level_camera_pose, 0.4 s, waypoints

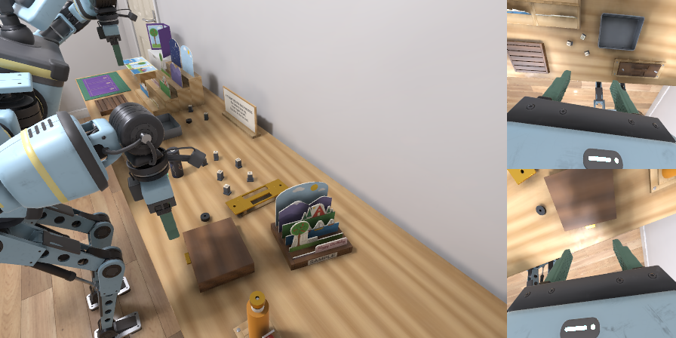R -187 439 440, 5 100 1, 38 -1 -92, 75. L -507 322 1153, 0 100 0, 38 0 -92, 74. Base. Camera 605, -2 59 81, 100 4 0
R453610360505600501538499408075 L373580538500600500538500408074 B500500500

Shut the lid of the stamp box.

done
